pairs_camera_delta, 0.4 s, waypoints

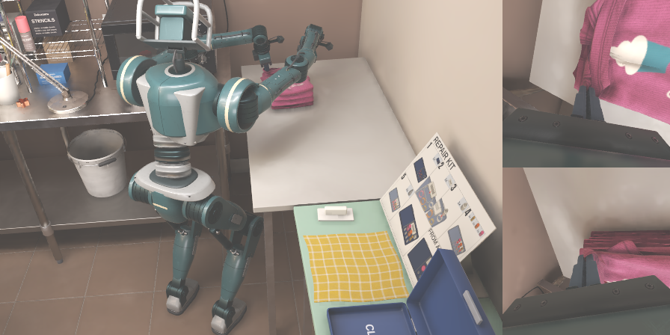R 233 -465 2316, -11 39 91, 18 91 -37, 3. L 68 -439 2298, 16 47 87, 17 85 -49, 4. Base. Camera 1973, -5 -79 -61

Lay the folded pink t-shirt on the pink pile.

R: position x=+3 y=+2 z=+2 rotation rx=+1.1 ry=+0.5 rz=+0.0 grip=+3 | L: position x=-2 y=+2 z=+3 rotation rx=-0.1 ry=-0.2 rz=+0.2 grip=+1 | base forward=+0 left=+0 turn_left=+0.0
